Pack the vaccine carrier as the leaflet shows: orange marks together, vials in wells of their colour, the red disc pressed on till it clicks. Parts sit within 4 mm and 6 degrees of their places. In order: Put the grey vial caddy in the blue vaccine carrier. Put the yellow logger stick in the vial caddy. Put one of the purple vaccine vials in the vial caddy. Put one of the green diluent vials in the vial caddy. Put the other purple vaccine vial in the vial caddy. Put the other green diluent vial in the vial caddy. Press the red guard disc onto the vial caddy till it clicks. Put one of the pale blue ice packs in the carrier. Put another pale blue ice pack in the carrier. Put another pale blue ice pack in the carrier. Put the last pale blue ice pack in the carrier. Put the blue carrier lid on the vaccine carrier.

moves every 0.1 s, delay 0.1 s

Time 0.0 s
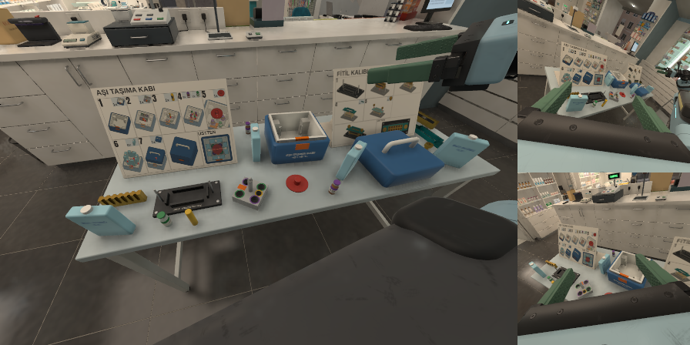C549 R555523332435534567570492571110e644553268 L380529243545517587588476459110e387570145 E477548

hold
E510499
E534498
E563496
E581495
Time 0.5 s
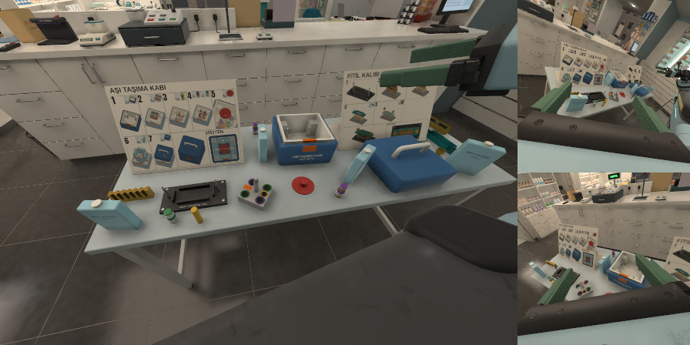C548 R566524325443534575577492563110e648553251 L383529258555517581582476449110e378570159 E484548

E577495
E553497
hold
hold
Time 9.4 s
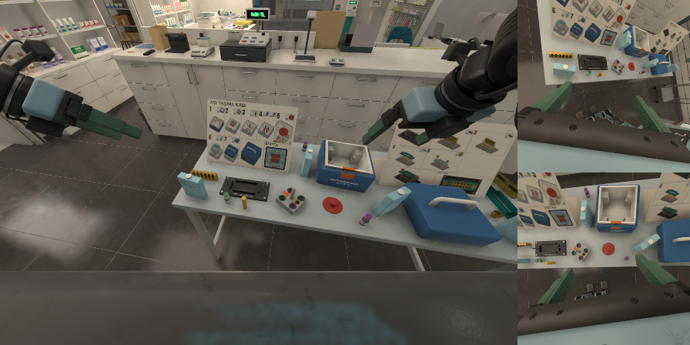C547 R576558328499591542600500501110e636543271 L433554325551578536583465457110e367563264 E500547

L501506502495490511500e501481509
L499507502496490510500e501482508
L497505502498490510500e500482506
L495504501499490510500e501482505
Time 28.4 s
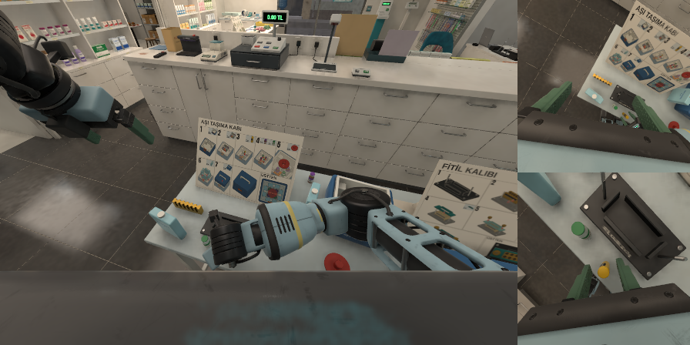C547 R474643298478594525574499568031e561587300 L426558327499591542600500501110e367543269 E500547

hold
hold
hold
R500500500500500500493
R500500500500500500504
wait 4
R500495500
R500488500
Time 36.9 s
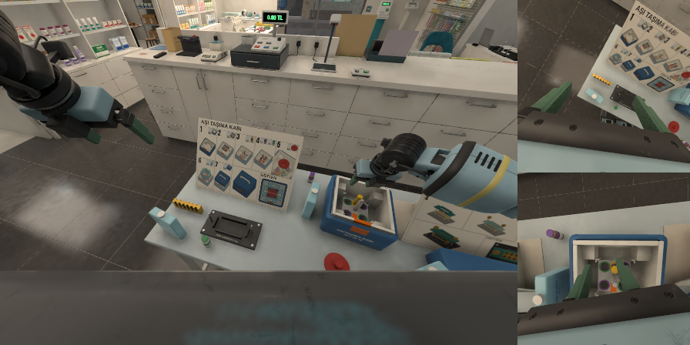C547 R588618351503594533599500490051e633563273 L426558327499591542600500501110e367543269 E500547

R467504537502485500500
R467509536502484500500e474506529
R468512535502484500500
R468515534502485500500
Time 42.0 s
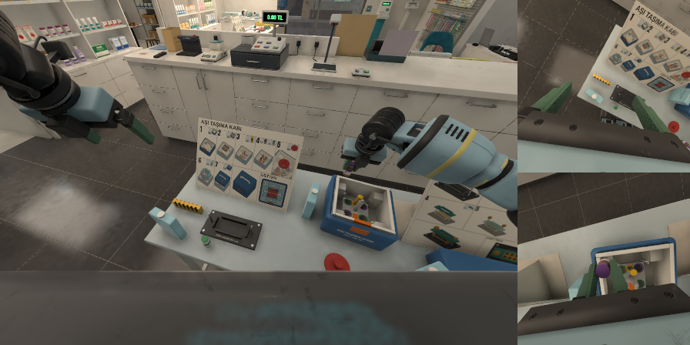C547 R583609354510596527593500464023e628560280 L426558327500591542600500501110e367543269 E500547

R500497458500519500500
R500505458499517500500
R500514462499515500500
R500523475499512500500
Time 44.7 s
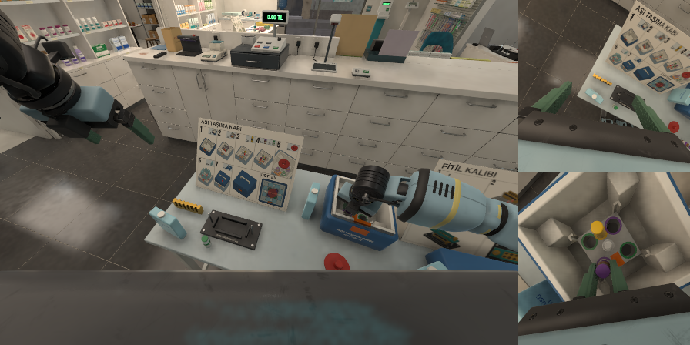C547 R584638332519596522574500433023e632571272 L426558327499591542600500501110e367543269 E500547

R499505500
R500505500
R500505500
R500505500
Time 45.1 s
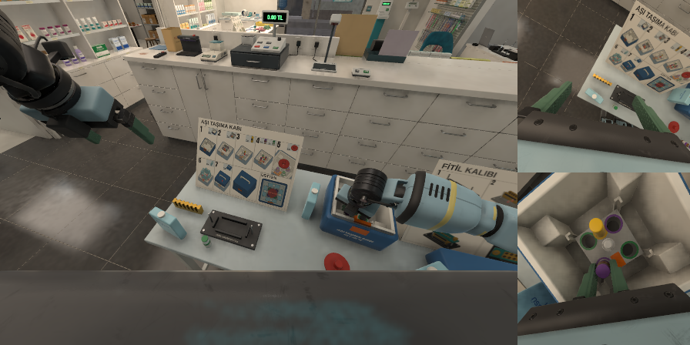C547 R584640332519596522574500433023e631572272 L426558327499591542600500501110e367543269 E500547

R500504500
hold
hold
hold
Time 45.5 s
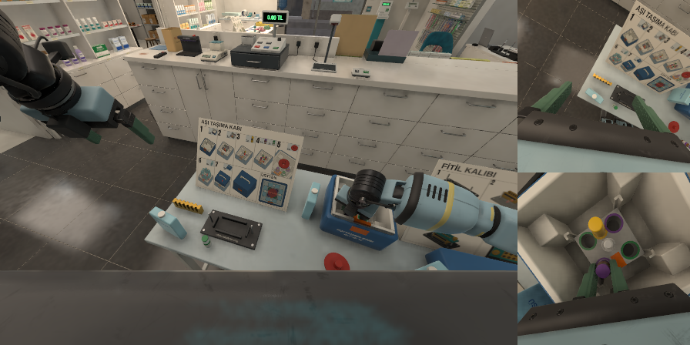C547 R584641332519596522574500433023e631572272 L426558327500591542600500501110e368543269 E500547

R500500500
hold
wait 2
R500500501500500500510
R500500501500500500509
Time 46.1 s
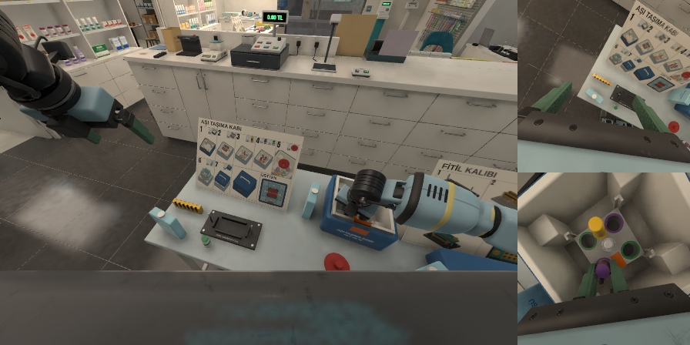C547 R584641332519596522574500433023e631572272 L426558327499591542600500501110e367543269 E500547

hold
hold
hold
hold
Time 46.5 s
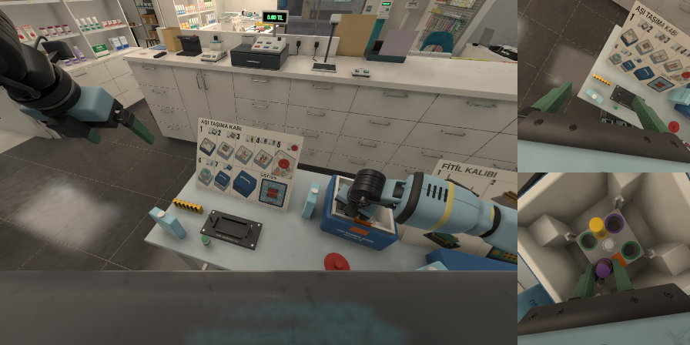C547 R584641332519596522574500433032e631572272 L426558327499591542600500501110e367543269 E500547

hold
R500496499
R500490499
R500479500
R500471500
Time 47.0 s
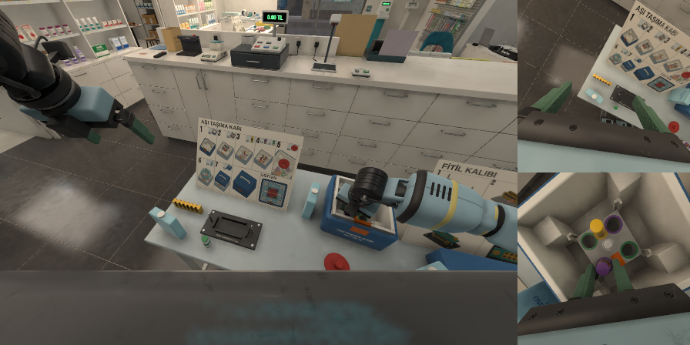C547 R584636332519596522574501433032e632570272 L426558327499591542600500501110e367543269 E500547

R499466500500499500500
R493466499500498500518
R477472496500494500500
R462480494500491500500
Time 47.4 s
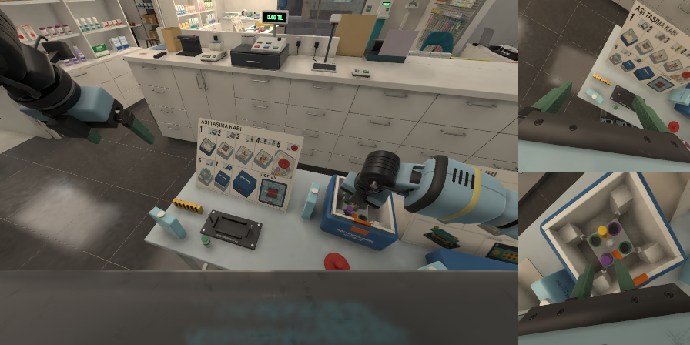C547 R579622331518596523577501436050e632566274 L426558327499591542600500501110e367543269 E500547

R453490492500489499500e480503525
R449498491500488499500
R448502490500487499500
R448505490501486500500
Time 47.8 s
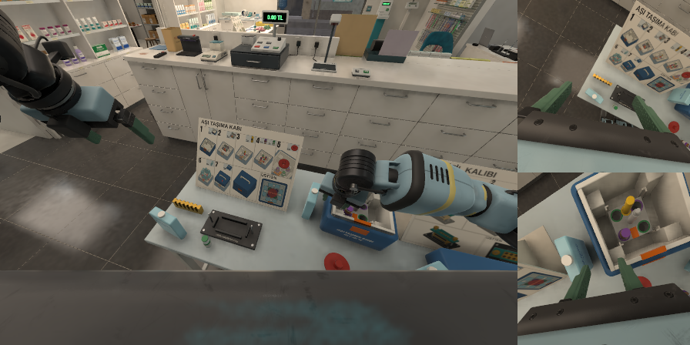C547 R557620327515595526587500451050e621570285 L426558327499591542600500501110e368543269 E500547

R449507490501485500500
R449508490501485500500
R448507491501484500500e465508521
R448508490501483500500
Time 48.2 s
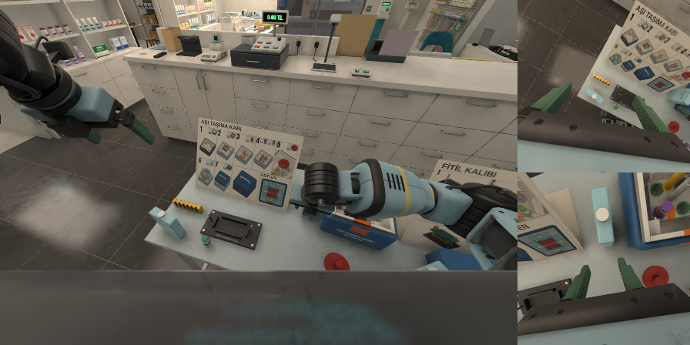C547 R535623322508595531596500473050e606575294 L426558327499591542600500501110e367543269 E500547

R449508490501484500500
R449509489500484500500
R448508490501483500500
R448508490501483501500
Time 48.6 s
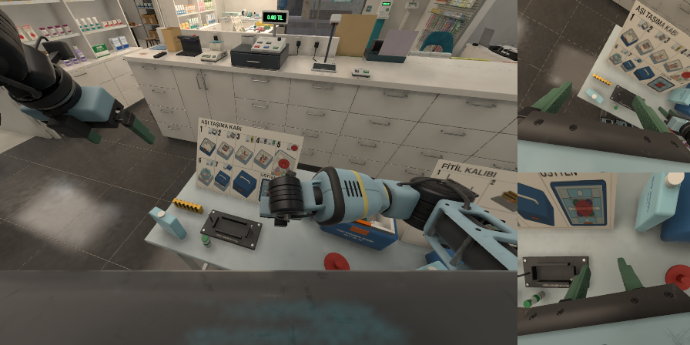C547 R512627318501594533600500498050e588579301 L426558327499591542600500501110e367543269 E500547

R448508490501484501500
R449508490501485501500e458502507
R448508490501485501500e458500505
R448508490501485500500
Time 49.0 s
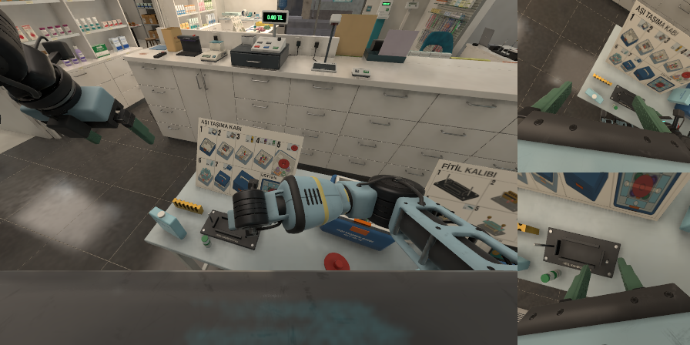C547 R489630313492594533598500522050e570580303 L426558327499591542600500501110e367543269 E500547

R449508489501486500500
R450508489501488501500
R451507490501489501500
R455507490500490501500
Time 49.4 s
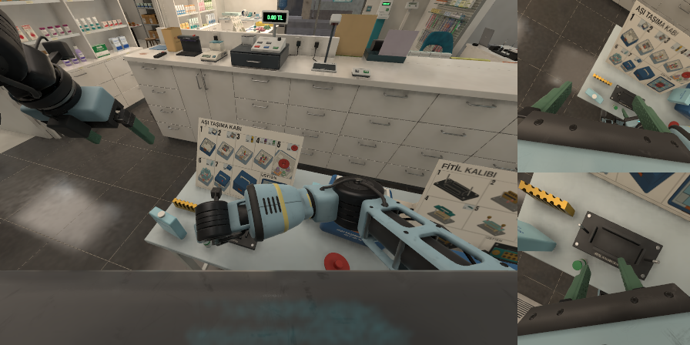C547 R466634309486594533591500541050e550581302 L426558327499591542600500501110e367543269 E500547

R467505493500493501500
R480503496
R492501498500499501500
hold
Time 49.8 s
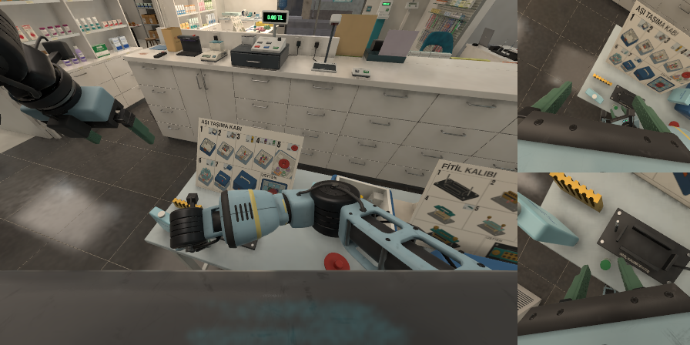C547 R456635306483593531589500546050e542581299 L426558327499591542600500501110e368543269 E500547

hold
hold
R500503501
R501507502501500500500
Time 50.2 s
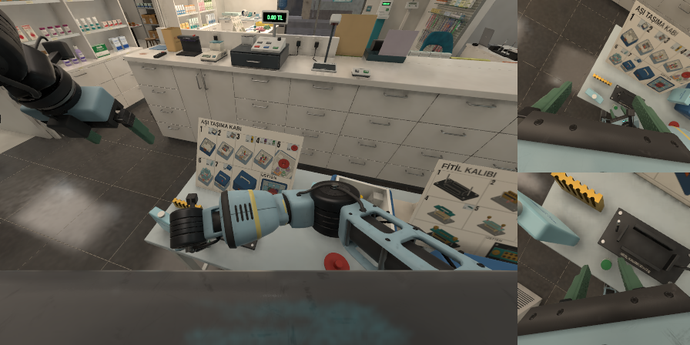C547 R456636306483593531588501547050e542581299 L426558327500591542600500501110e367543269 E500547

R502512502
R501516502
R500518501
R500518500
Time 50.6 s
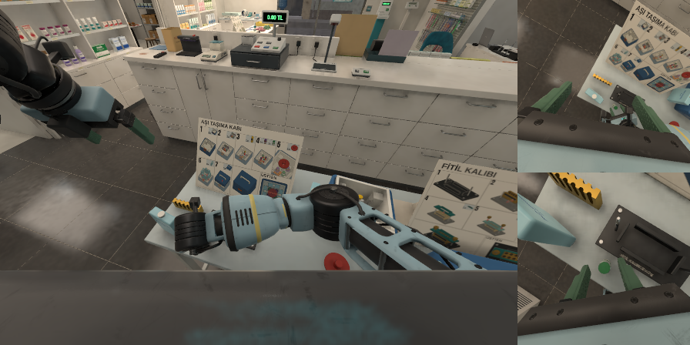C547 R457642307483593532589500547050e542584298 L426558327499591542600500501110e367543269 E500547

R500514499
R500509500
R500504500
hold
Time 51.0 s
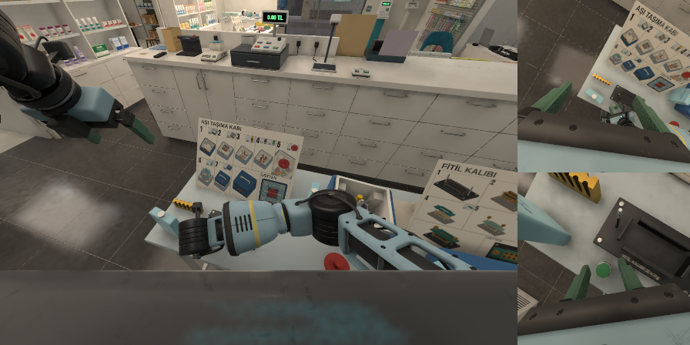C547 R457647307483593532588500547050e542586297 L426558327499591542600500501110e367543269 E500547

R500500500500500499468
hold
R500500500500500500500
hold
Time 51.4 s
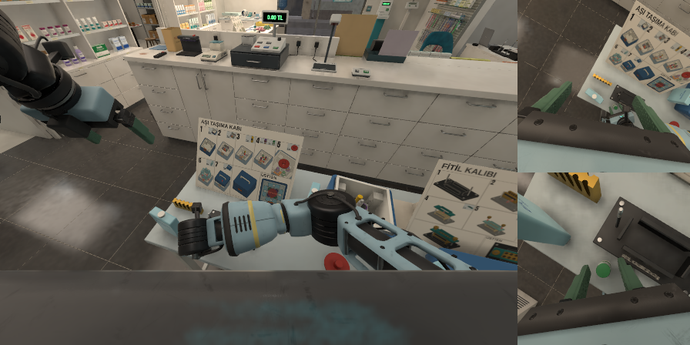C547 R457647307484593532588499547050e542586297 L426558327499591542600500501110e368543269 E500547

hold
hold
hold
hold
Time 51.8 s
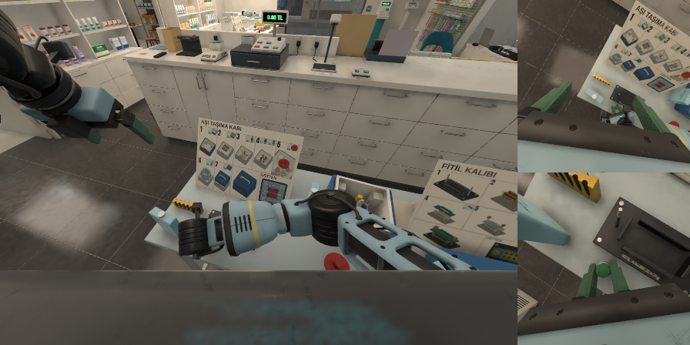C547 R457647307483593532588500547023e542586297 L426558327499591542600500501110e367543269 E500547

hold
R500500500500500500494
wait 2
R500495500
R500488500
R500478500
R501470500
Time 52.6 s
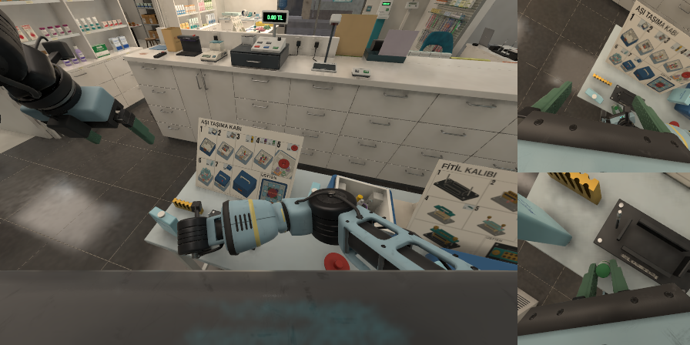C547 R457643307483593532588500547023e542584298 L426558327499591542600500501110e367543269 E500547

R507465500500501500500
R516464499500503500500
R529468498500504500500
R540473496500504499500
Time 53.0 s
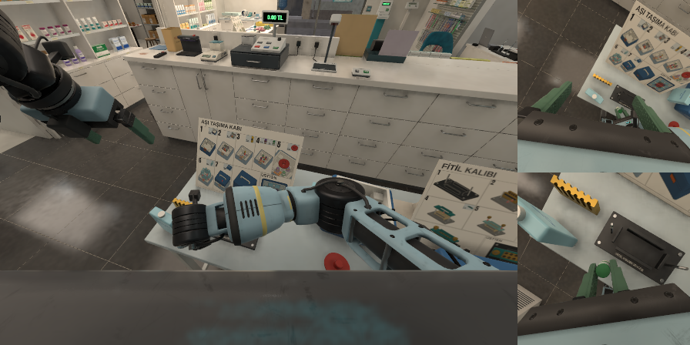C547 R462628307484593533590500544023e549578303 L426558327500591542600500501110e368543269 E500547

R547479496500505499500
R550483496499506500500
R551487498499506500500e544494504
R551489502500506499500e545492502
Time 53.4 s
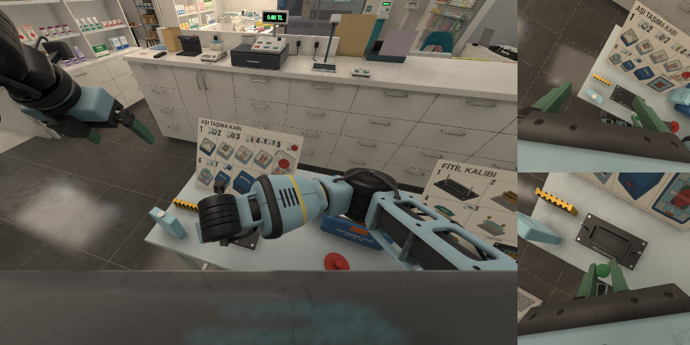C547 R482619305486593534593500537023e567576305 L426558327500591542600500501110e367543269 E500547

R550489508500506499500
R549489514500506499500
R548491518499507499500
R547491522499507500500
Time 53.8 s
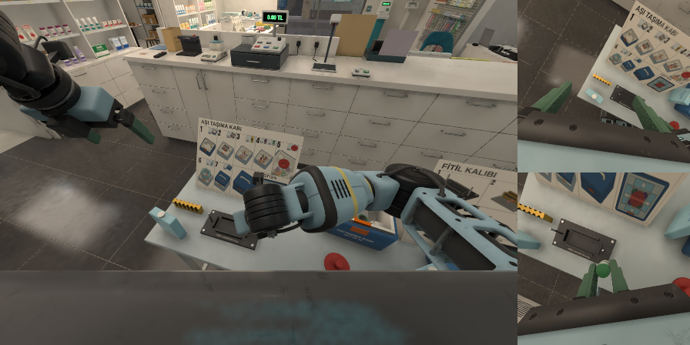C547 R504614309490593535596499529023e587572304 L426558327500591542600500501110e367543269 E500547

R545490526500507500500
R543490528500506500500
R541491530500506499500
R540492532500506499500
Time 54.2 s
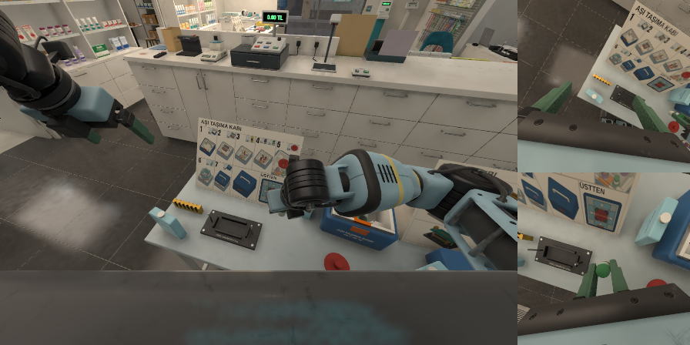C547 R524609321493593535598500519023e606567297 L426558327500591542600500501110e367543269 E500547

R539492534500506500500e528486486
R538492535501506500500
R538492535501505500500
R537492535500505500500
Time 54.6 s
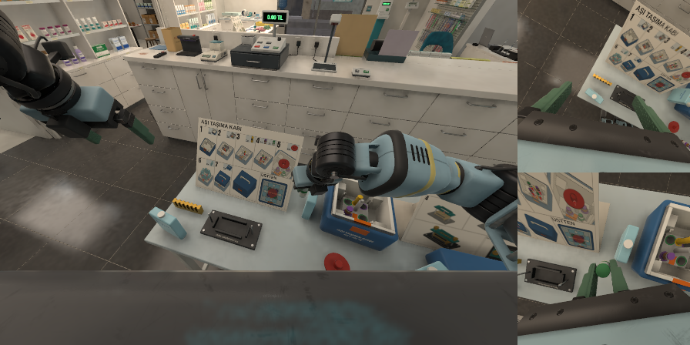C547 R541606336497593536599499510023e617562291 L426558327500591542600500501110e367543269 E500547

R536492534500505500500
R533493531500504499500
R525494524
R516496515501501500500
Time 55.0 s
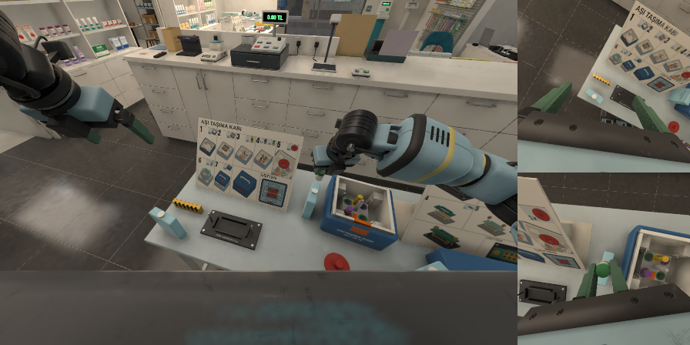C547 R556602350499593536600499504023e621559289 L426558327499591542600500501110e367543269 E500547

R507498507501501500500
hold
hold
hold
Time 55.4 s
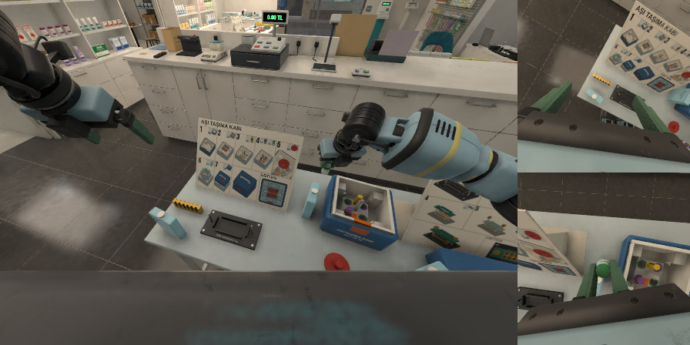C547 R559602353500593537600499503023e621559288 L426558327499591542600500501110e367543269 E500547

B499498500
B495494500
R501500499 B491488500
B486481500
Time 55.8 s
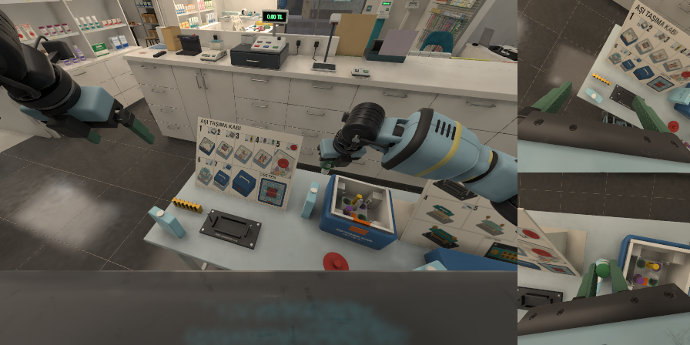C548 R559602353500593536600499503023e622559288 L426558327500591542600500501110e368543269 E500547

B482475500
B478471500
B476468500
B475467499
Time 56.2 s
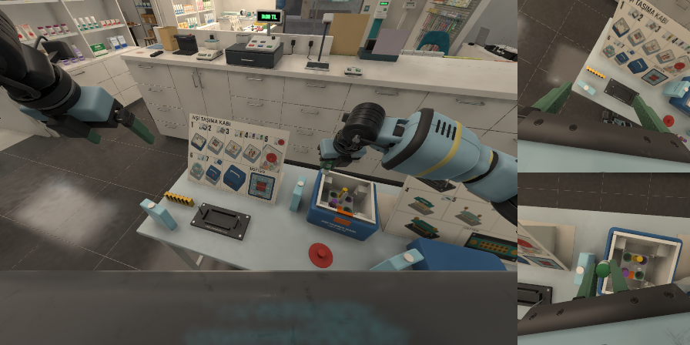C547 R559602353500593537600499503023e621559288 L426558327500591542600500501110e368543269 E500547

B475467499
B476468500
B478470500
B481474500
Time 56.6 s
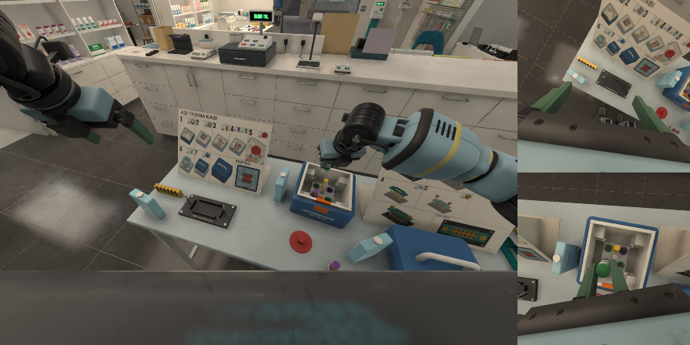C547 R559602353500593537600499503023e621559288 L426558327499591542600500501110e367543269 E500547

B485479500
B489485500
B494492500
hold
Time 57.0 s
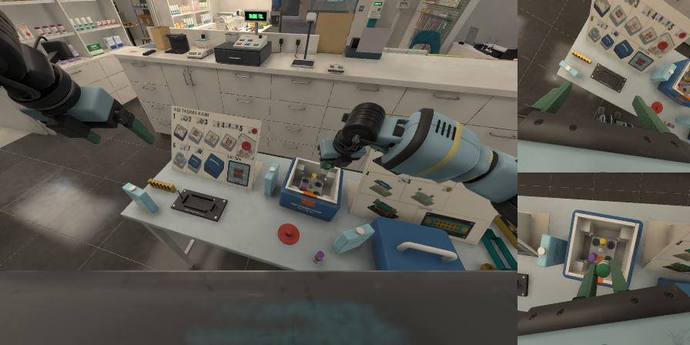C547 R559602353499593537600499503023e620559289 L426558327499591542600500501110e367543269 E500547

hold
hold
hold
hold
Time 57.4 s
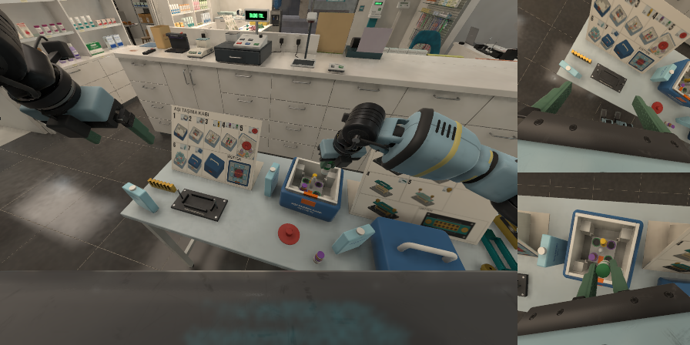C547 R559602353500593537600499503023e621559288 L426558327500591542600500501110e368543269 E500547

hold
hold
hold
R500506501
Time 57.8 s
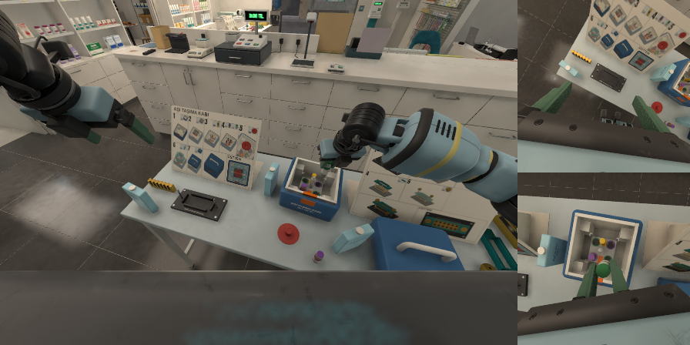C547 R559602353500593537600499503023e621559288 L426558327500591542600500501110e368543269 E500547

R501513501
R501523501
R501530502
R501526501
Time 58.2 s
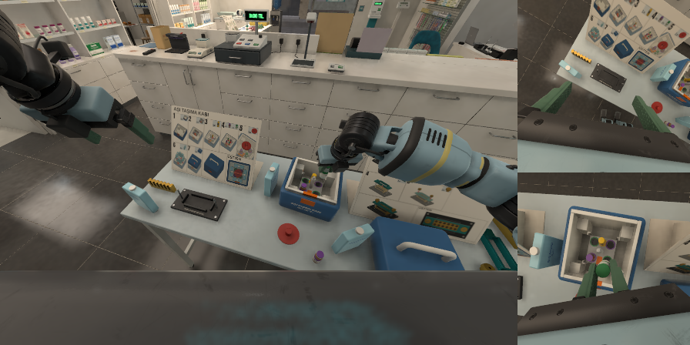C547 R559611354500593536600499503023e621563287 L426558327499591542600500501110e367543269 E500547

R500517500500499500500
R500508500
R500502500500500500500
R500500500
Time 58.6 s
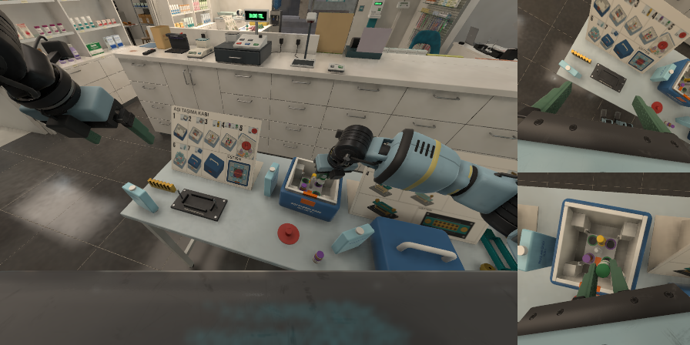C547 R559616354500593536600499504023e621565287 L426558327499591542600500501110e367543269 E500547

hold
R500501500
R500504500
R500509500
R501518500
R501525500500500501500
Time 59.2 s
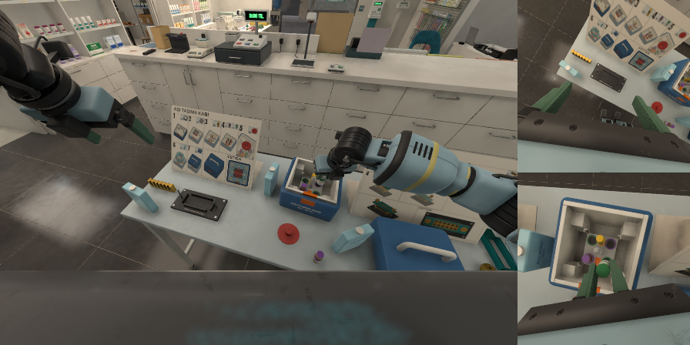C547 R559619354499593536600499504023e620567287 L426558327499591542600500501110e367543269 E500547

R500527500
R500526499
R500520500
R500512500
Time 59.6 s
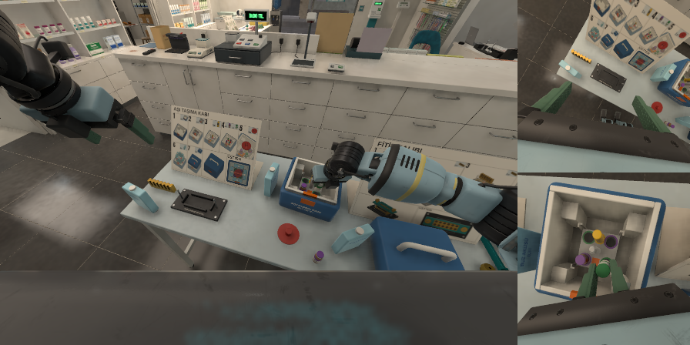C547 R559629354499593536600500504023e620571286 L426558327499591542600500501110e367543269 E500547

R500505500
hold
hold
R500500500
R501502500
